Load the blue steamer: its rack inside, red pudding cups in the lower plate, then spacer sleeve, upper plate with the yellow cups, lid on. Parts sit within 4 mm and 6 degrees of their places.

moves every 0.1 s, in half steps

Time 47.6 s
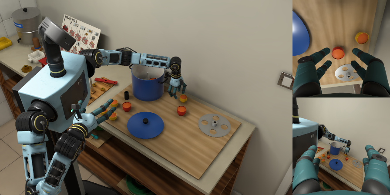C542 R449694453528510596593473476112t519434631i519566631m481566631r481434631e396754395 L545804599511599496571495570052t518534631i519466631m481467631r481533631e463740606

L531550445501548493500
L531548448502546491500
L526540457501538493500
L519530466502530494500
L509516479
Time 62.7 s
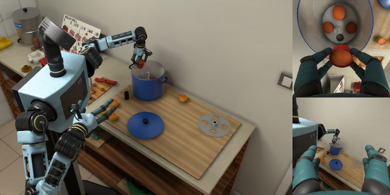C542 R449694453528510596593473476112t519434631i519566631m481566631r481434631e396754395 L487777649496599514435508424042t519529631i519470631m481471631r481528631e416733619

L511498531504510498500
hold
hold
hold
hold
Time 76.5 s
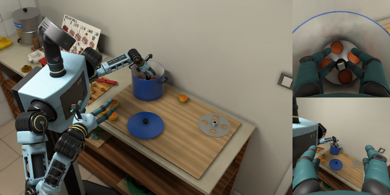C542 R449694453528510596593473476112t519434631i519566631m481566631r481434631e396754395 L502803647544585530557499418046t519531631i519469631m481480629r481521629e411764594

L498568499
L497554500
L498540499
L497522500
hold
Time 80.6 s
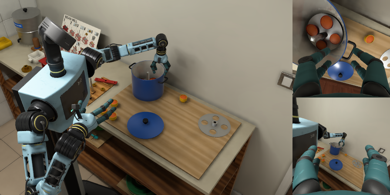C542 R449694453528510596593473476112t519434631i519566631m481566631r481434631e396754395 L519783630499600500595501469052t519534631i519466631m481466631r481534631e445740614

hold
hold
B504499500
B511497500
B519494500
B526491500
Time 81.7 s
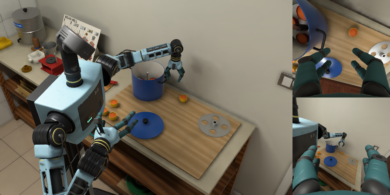C542 R472693435528510596593473476112t519434631i519566631m481566631r481434631e417754378 L542783611499600500595501469052t519534631i519466631m481466631r481534631e466740597

B559481500
B561480500
B562479500
B563479500
B562480500
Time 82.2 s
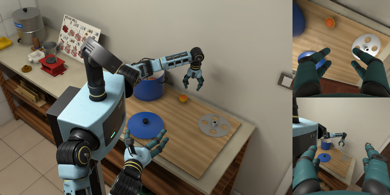C542 R499694413528510596593473476112t519434631i519566631m481566631r481434631e444754357 L569783590499600500595501469052t519534631i519466631m481466631r481534631e492740577

B560481500
B557482500
B553483500
B548484500
B543486500
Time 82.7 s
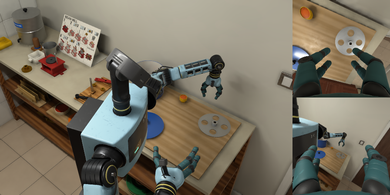C542 R522694395528510596593473476112t519434631i519566631m481566631r481434631e467754338 L592783572499600500595501469052t519534631i519466631m481466631r481534631e516740558

B537488500
B529490500
B522493500
B514495500
hold
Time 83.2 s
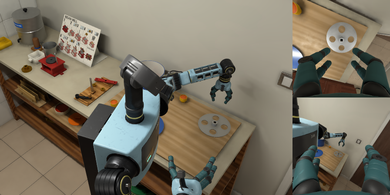C542 R532694387527510596593473476112t519434631i519566631m481566631r481434631e479754329 L602783564499600500595501469052t519534631i519466631m481466631r481534631e528740548

hold
hold
L497514500 B500500500
L501534498
L501564496
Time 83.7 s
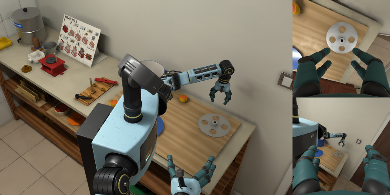C542 R532693387527510596593473476112t519434631i519566631m481566631r481434631e479754329 L601786564499600500595501469052t519534631i519466631m481466631r481534631e528741548

L500588497
L496606499
L494616501500500497500e500534477
L494616501e504536475
L497610498e510534472
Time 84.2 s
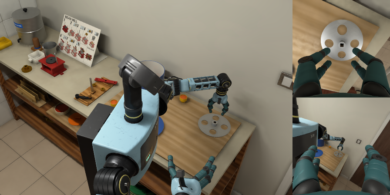C542 R532693387528510596593473476112t519434631i519566631m481566631r481434631e479754329 L601809564499600500595501469052t519534631i519466631m481466631r481534631e528746545

L500590497
L500566497
L498536499
hold
L496502499
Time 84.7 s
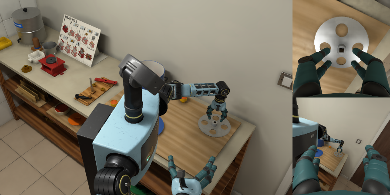C542 R532694387528510596593473476112t519434631i519566631m481566631r481434631e479754329 L602820564500600500595500469052t519534631i519466631m481466631r481534631e530750541

hold
hold
hold
hold
L498512499t500494500i500506500m500506500r500494500
L498528499t500488500i500512500m500512500r500488500
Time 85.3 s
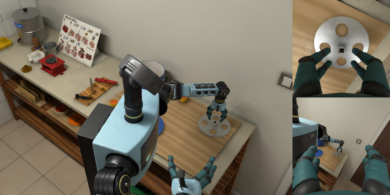C542 R532694387528510596593473476112t519434631i519566631m481566631r481434631e479754329 L602821564500600500595500469047t519531631i519468631m481469631r481532631e530750541

L498544499501502498500t500497499i500505499m500505499r500495499
L498552499t500486496i500522494m500522494r500478494
L500550497t500497499i500504499m500504499r500496499
L500544497t500485497i500519494m500520494r500480494
L498528499t500501502i500495502m500495502r500504502
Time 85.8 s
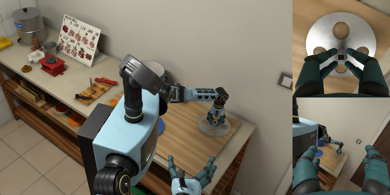C542 R532694387528510596593473476112t519434631i519566631m481566631r481434631e479754329 L602831564500600500595500468015t519517629i519486628m481487628r481514628e533752538

Lt500494498i500510497m500510497r500489497
Lt500506502i500490504m500489504r500510504
Li500492503m500492503
Li500490503r500511503
Li500496501m500496501r500504501
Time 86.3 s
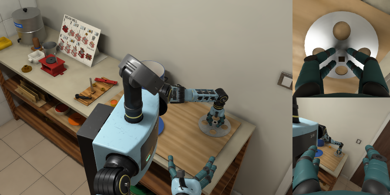C542 R532694387528510596593473476112t519434631i519566631m481566631r481434631e479754329 L602833564500600500595500468027t519522631i519478631m481479631r481522632e534752537

Lt500496500i500505500m500505500r500494500
Li500505500r500494500
Lt500495500i500505500r500494500
Lt500496500i500505500m500505500r500494499
Lt500496500i500505500m500505500r500494499
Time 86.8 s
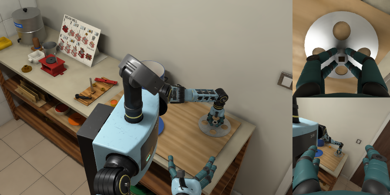C542 R532694387528510596593473476112t519434631i519566631m481566631r481434631e479754329 L602833564500600500595500468016t519516631i519484631m481485631r481515631e534752537

Lt500496500i500505500m500505500r500494500
Lt500496500i500505500m500505500r500495500
Lt500500499i500502499m500502499r500499499
Lt500496498i500508496m500508496r500492496
Lt500491496i500514493m500514493r500486493
Lt500489496i500517492m500517492r500482492
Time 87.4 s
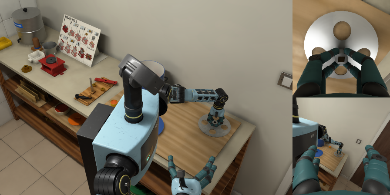C542 R532694387528510596593473476112t519434631i519566631m481566631r481434631e479754329 L602833564500600500595500468008t519513630i519488630m481490630r481511630e534752537

Lm500515493
L498488499m500513494r500486493
L497470500m500512495r500487494
L487448507500502500500t499491496e474492520
L468428521500504500500
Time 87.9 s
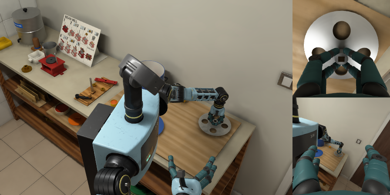C542 R532694387528510596593473476112t519434631i519566631m481566631r481434631e479754329 L602829564500600500595500467007t519512630i519488630m481492630r481508630e532752539

L447420537500508500500
L427422554500510500500
L414428564499514502500
L407430569499514502500e424476529
L406432571499516502500
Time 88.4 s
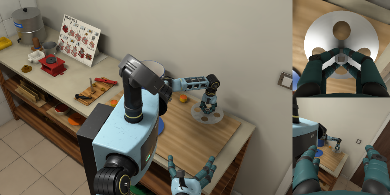C542 R532693387527510596593473476112t519434631i519566631m481566631r481434631e479754329 L588814575501600500592499460007t519512630i519488630m481492630r481508630e517746547

L405432572499514502500
L405432572502514501500
L405432572502514501500
L403434571502514501500
L403434571499516502500
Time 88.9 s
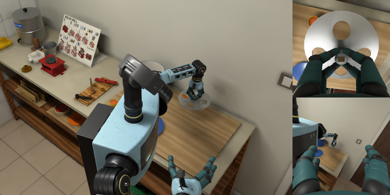C542 R532694387527510596593473476112t519434631i519566631m481566631r481434631e479754329 L570801589501600500588499452007t519512630i519488630m481492630r481509630e503741550

L402434573499516502500e458476505
L405434572500516500500
L405434572502514501500e472482503
L406436571502514501500e480486502
L416442561500512503500
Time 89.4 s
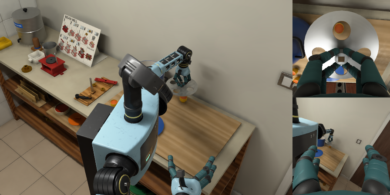C542 R532694387528510596593473476112t519434631i519566631m481566631r481434631e479754329 L549786606501600500581499442007t519512630i519488630m481492630r481509630e495737551

L433456546499510502500
L454470530
hold
hold
hold
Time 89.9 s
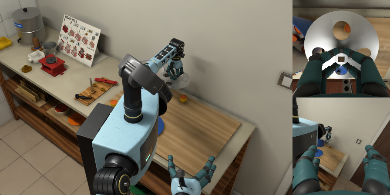C542 R532693387528510596593473476112t519434631i519566631m481566631r481434631e479754329 L540780612500600499579499438007t519512630i519488630m481492630r481509630e494734552

L498498499502500501500
hold
hold
B493502500
B481506500
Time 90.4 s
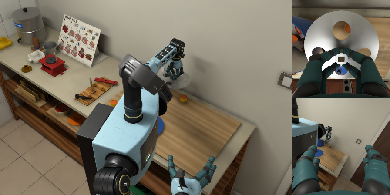C542 R532694387528510596593473476112t519434631i519566631m481566631r481434631e479754329 L540780612500600500579500438007t519512630i519488630m481492630r481509630e493734552

Li501516493m501511495r501488494 B467511500
B455515500
B446518500
B440520500
B440520499
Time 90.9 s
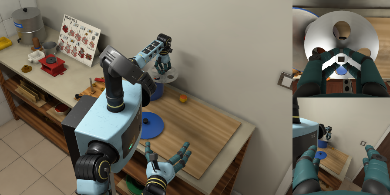C542 R511693404528510596593472476112t519434631i519566631m481566631r481434631e459754345 L519780628500600500579500438007t519512630i519488630m481492630r481509630e474734568

B443518499
Li501517492m501511495r501488494 B450516500
B459513500
B472510500
B486505500
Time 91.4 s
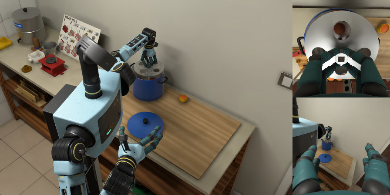C542 R490693420528510596593472476112t519434631i519566631m481566631r481434631e439754360 L499780644500600499578500438007t519512630i519488630m481492630r481509630e454734583

Li501517492m501511495r501488494
Li501517492m501511495r501488494
Li501517492m501511495r501488494
Li501517492m501511495r501488494
Li501517492m501511495r501488494
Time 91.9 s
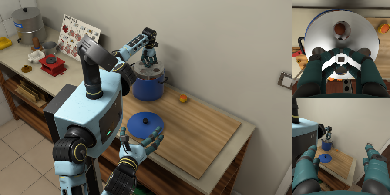C542 R492694419528510596593473476112t519434631i519566631m481566631r481434631e439754361 L500780644499600500579500438007t519512630i519488630m481492630r481509630e454734584

Li501517492m501511495r501488494
Li501517492m501511495r501488494
Li501517492m501511495r501488494
Li501517492m501511495r501488494
Li501517492m502510495r501488494
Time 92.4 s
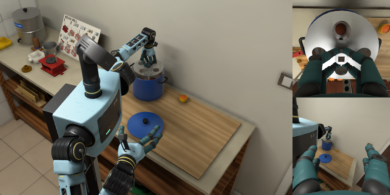C542 R491693420528510596593473476112t519434631i519566631m481566631r481434631e439754361 L500780645500600500579500438007t519512630i519488630m481492630r481509630e454734584

Li501517492m502510495r502488494
Li502517492m502510495r502488494
L497502500i502517492m502510495r502488494
L497514498i502517492m502510495r502488494
L497528498503500500500i502517492m502510495r502488494
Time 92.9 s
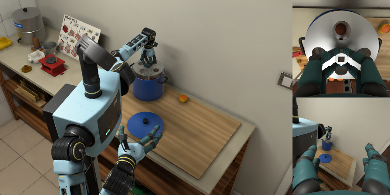C542 R491693420528510596593473476112t519434631i519566631m481566631r481434631e439754361 L500781645500600500578500438007t519512630i519488630m481492630r481509630e454734584

L494540498i502517492m502510495r502488494
L493542499504500498500i502517492m502510495r502488494
L493538499i502517492m502510496r502488495
L496530499t499490496i502517492m502510496r502488495
L498524499i502517492m502510496r502488495
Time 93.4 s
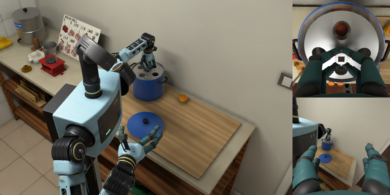C542 R491693420528510596593473476112t519434631i519566631m481566631r481434631e439754361 L499789645500600501578501438007t519511630i519488630m481492630r481509630e453736583

L498524499i502517492m502511495r502488494
L498532499i502517492m502511495r502488494
L498542499i502517492m502511495r502488494
L498554499i502517492m502511495r502488494
L498562499i502517492m502511495r502488494
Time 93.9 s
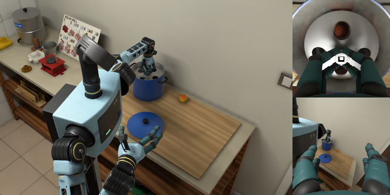C542 R491693420528510596593473476112t519434631i519566631m481566631r481434631e439754361 L499797645500600501579501438007t519511630i519488630m481492630r481508630e454739582

L497562500i502517492m502511495r502488494
L497556500i502517492m502511495r502488494e518520494
L498544499i502517492m502511495r502488494
L498530499i502517492m502510495r502488494
L498516499i502517492m502510495r502488494
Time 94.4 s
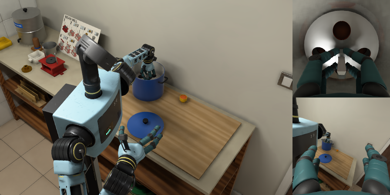C542 R491694420528510596593473476112t519434631i519566631m481566631r481434631e439754361 L499809645500600501579501438007t519511630i519488630m481492630r481508630e458742581

Li502517492m502510495r502488494
Li502517492m502510495r502488494
Li502517492m502510496r502488495
Li502517492m502510496r502488495
L498500499t499491496i502516493m502509496r502490495
Lt499496498i501507497m501504498r501495498
L498498499t500501500i500499500m500499500r500501500
Lt500503500i500497500m500497500r500503500
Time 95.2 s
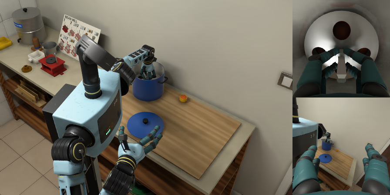C542 R491694419528510596593473476112t519434631i519566631m481566631r481434631e439754361 L499810645500600502578501438010t519513630i519487630m481491630r481509630e458742581

Lt500504500i500496500m500496500r500504500
L498488499t500514500i500487500m500484500r500516500
L498472499t499523500i500478500m500473500r500527500
L498446499t499518501i500482500m500477501r500525500
L500418497t499508500i500490500m500488500r500512500
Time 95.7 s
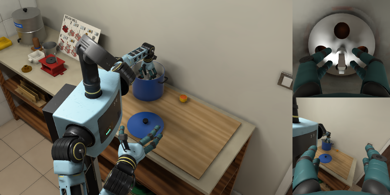C542 R491693420528510596593473476112t519434631i519566631m481566631r481434631e439754361 L499804645500600502579501438051t519534631i519468631m481467631r481534630e456741581

L504396495t500500501i500498500m500497500r500502500e483474509
L509382492m500501500e487472510
L535396482501498498500
L566422468504498498500r500499501
L596456456504498498500
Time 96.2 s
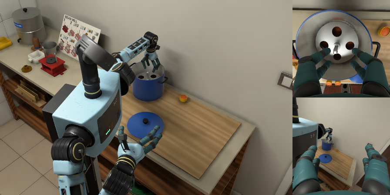C542 R491693420528510596593473476112t519434631i519566631m481566631r481434631e439754361 L504785643501600503579501439050t519533631i519467631m481467631r481533631e454736583

L612478448505498497500
L619492446504498495500
L620498445505498494500
L617508445505496494500e559506503
L615520445505496494500e563508501
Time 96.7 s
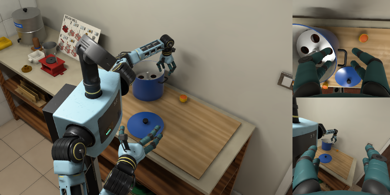C542 R491693420528510596593473476112t519434631i519566631m481566631r481434631e439754361 L531784631504600507580501440050t519533631i519467631m481467631r481533631e464736585

L606542449505498494500
L597562454504498495500
L583582459504498495500
L570598466502498494500
L558608472
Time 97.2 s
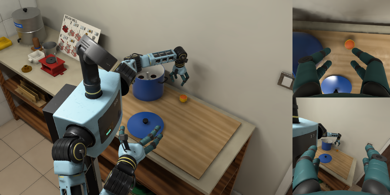C542 R492694420528510596593473476112t519434631i519566631m481566631r481434631e439754361 L551799622506599510581501442050t519533631i519467631m481467631r481533631e477737584

L553610475502500494500
L542594479
L534572483e544526473
L519544489502500497500
L508522493
